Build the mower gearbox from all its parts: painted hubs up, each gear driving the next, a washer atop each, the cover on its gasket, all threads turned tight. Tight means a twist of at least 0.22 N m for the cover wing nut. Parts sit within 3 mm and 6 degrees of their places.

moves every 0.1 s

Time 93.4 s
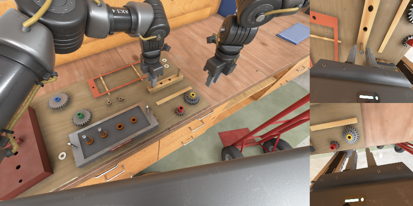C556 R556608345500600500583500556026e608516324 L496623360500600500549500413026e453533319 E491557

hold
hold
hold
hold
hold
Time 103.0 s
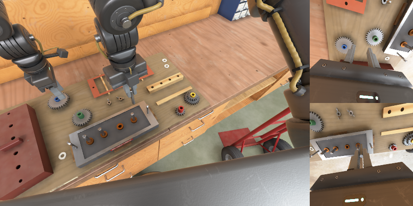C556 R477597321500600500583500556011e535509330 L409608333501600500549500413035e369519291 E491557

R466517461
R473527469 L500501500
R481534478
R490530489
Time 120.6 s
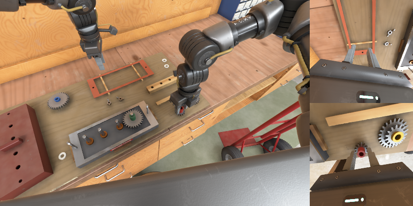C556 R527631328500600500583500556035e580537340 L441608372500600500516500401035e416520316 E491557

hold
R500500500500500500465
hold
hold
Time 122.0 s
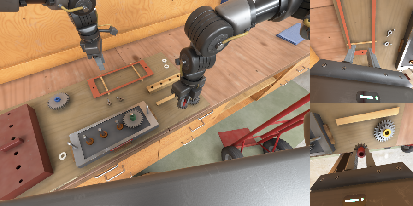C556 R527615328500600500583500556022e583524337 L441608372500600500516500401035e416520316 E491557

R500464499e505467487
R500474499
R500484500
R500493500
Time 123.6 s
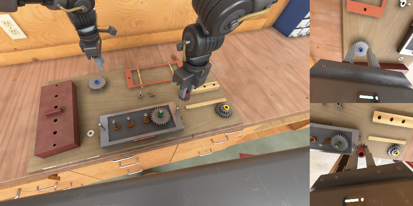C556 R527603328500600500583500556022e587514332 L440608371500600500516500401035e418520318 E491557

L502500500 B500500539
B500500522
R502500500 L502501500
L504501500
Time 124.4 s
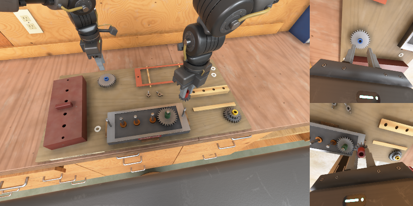C556 R527603328500600500583500556022e584514333 L441608372500600500516500401035e416520316 E491557

hold
hold
hold
R494501498 L493501498
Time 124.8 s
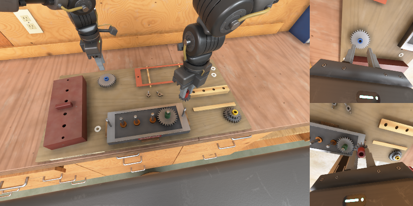C556 R527603328500600500583500556022e584514333 L441608372500600500516500401035e416520316 E491557

R484501495 L484501497
R470502491 L468501495
R457503487500499500500 L456501493e469498491
R448504484 L450502491e463502489
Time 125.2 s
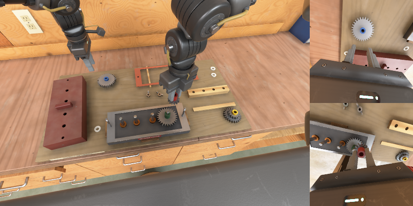C556 R514604324500600500583500556022e573514335 L427608369500600500516501401035e407519314 E491557

R444503482 L452502491
R444504482500499500500 L463501493
R444504482 L476500496
R445504482500499501500e443499490 L490500498
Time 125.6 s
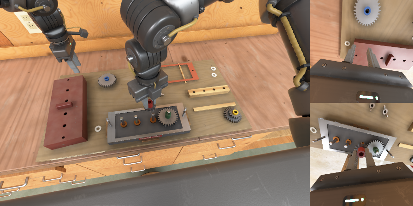C556 R491605317501600500582500557022e549514335 L414608367500600501516500401035e397520310 E491557

R445503482e445499486
R448504484e450501485 L500501500
R454505485e456503485
R469507490
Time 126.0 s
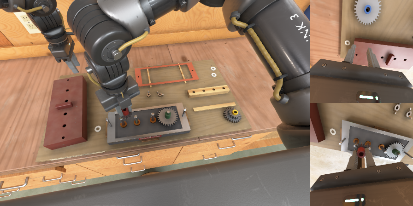C556 R471607311500600500582500557022e528516330 L414608367500600500516500401035e396520310 E491557

R484508495500499501500
R495507499
R499504500
R500502499
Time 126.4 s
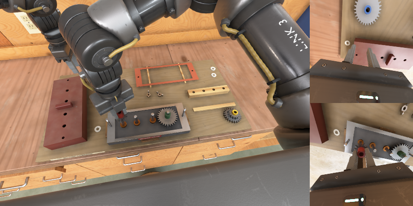C556 R468609310499600500581501558022e523518329 L413608367500600500516500401035e396520310 E491557

hold
R499501499
hold
hold
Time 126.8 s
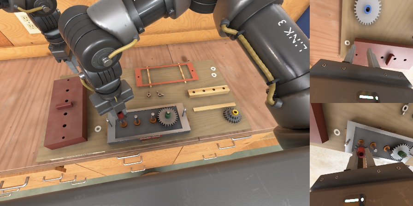C556 R468609310499600500581501558022e523518329 L414608367500600500516500401035e396520310 E491557

hold
hold
hold
R500501500
R499503500
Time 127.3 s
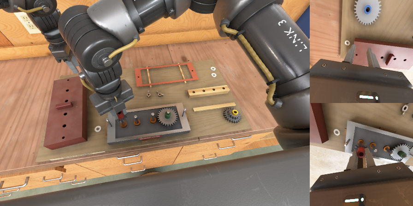C556 R468609310499600500581501558022e523518329 L414608367500600500516500401035e396520310 E491557

R499504500
R499504500501500499500
R499504500
R500505500
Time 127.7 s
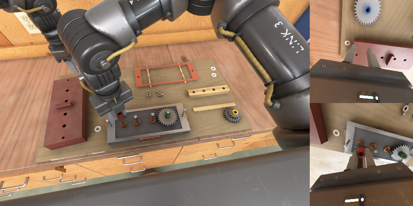C556 R468610310500600500581500558022e521519328 L413608367500600500516500401035e396520310 E491557

R500506500
R500507500
R500507500
R501506499
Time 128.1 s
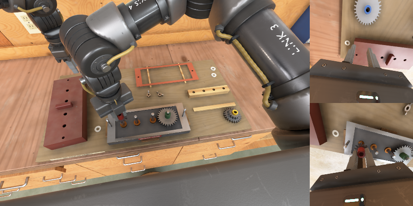C556 R468613310500600500581500558022e521520329 L413608367500600500516500401035e396520310 E491557

R501506499
R500506499
R500507500
R500506500
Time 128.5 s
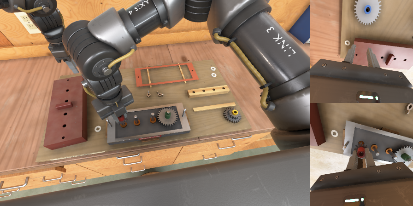C556 R468615310500600500581499558022e520522329 L414608367500600500516500401035e396520310 E491557

R500506500
R500506500
R500507500
R501507500
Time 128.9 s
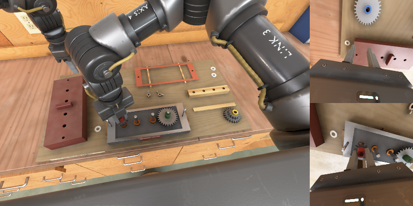C556 R468617310500600500581500558022e520524329 L414608367500600500516500401035e396520310 E491557

R501506500
R500506500
R500506500
R500506500
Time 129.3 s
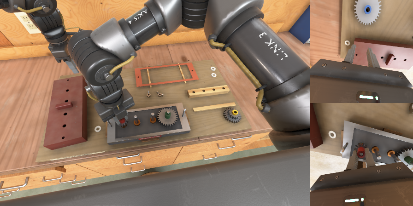C556 R468620310500600500581499558022e519526330 L414608367500600500516500401035e396520310 E491557

R500506500
R500507500
R501507500
R501506500
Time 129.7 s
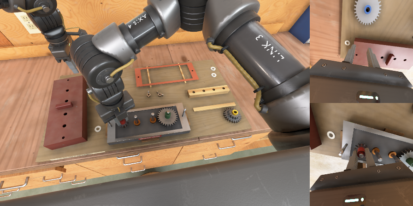C556 R468622310500600500581500558022e519528330 L414608367500600500516500401035e396520310 E491557

R500506500
R500506500
hold
R500501500
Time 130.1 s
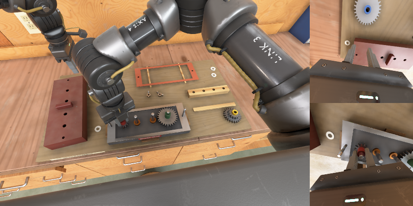C556 R468624310500600500581500558022e519529330 L413608367500600501516501401035e396520310 E491557

hold
hold
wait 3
R500501500500500500513
hold
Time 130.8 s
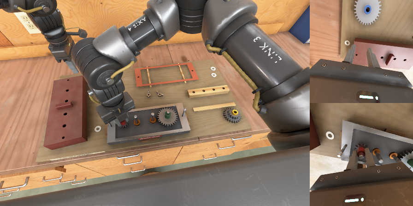C556 R468623310500600500581500558022e519529330 L414608367500600500516500401035e396520310 E491557

hold
hold
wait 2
R501499500 L501501500
R501493500 L505503501
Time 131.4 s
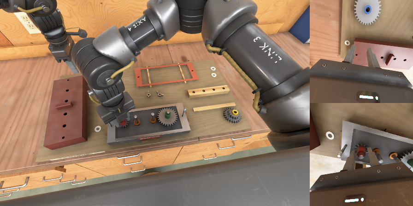C556 R468623310500600500581500558035e519528330 L414608367500600500516500401035e396520310 E491557

R501485500 L512506502
R501472500 L522511504
R506466500 L530514505
R525474503 L538517507
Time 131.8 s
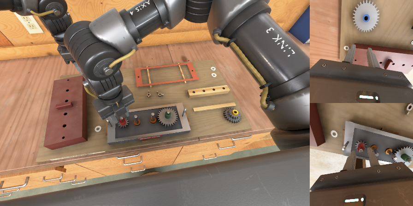C556 R469613310500600501581500558035e522521329 L421612369500600500516500401035e401523313 E491557

R545487505 L542520508
R557497507 L541520509
R561500508 L535519507
R560502507e555494511 L521516504
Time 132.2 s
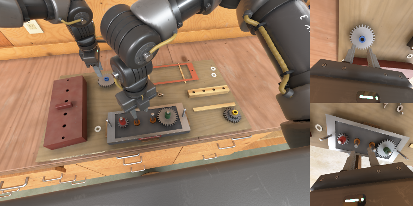C556 R489610312500600501581500558035e540518335 L437619372500600500516500401035e412529318 E491557

R558503506e557495508 L509512501
R558502506e559496505 L501507500
R559502506e561498502
R560502507e563499498 L500501500
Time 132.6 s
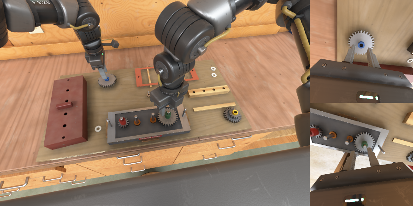C556 R513610315500600501581500558035e564518338 L439622372500600500516500401035e415531319 E491557

R560503507e565501494
R559503507e565500488
R559502506e565493480
R559502506e564488473
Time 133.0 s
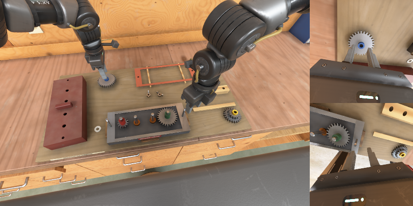C556 R537611318500600500581500558035e590518333 L439622372500600500516500401035e414531319 E491557

R559502507e557475465
R558503507e556483463
R559503507e561500461
R559506507e564516460
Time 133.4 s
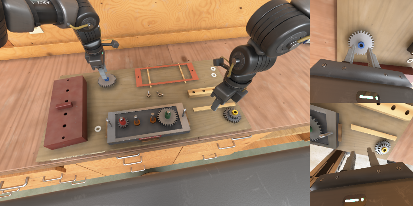C556 R561611321500600500581500558035e615514319 L439622372500600500516500401035e414531319 E491557

R558510507
R552518506
R541523505
R524521503
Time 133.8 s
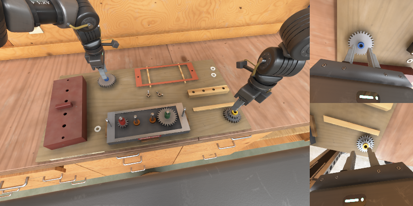C556 R581617323499600500581501558035e634525305 L439622372500600500516501401035e414531319 E491557

R509516502
R501511501
R500506501
R500503500
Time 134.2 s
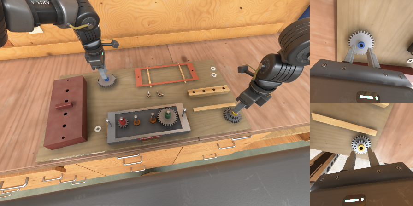C556 R584622323500600500581500558035e636529304 L439622372500600500516500401035e414531319 E491557

hold
hold
hold
hold
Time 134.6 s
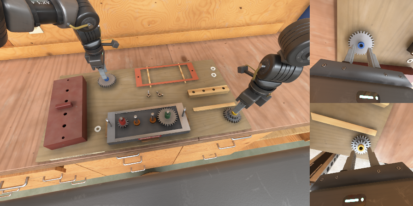C556 R584622323500600500581500558035e636529304 L439622372500600500516500401035e414531319 E491557

R499504500
R499509499
R500515499e501512503
R500518499
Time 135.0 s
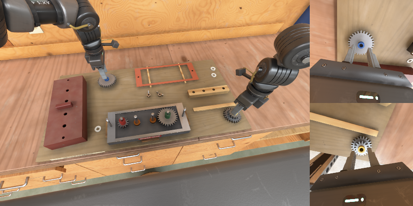C556 R584626323500600500581500558035e635531306 L439622372500600500516500401035e414531319 E491557

R500517500
R500512500
R500507500
hold
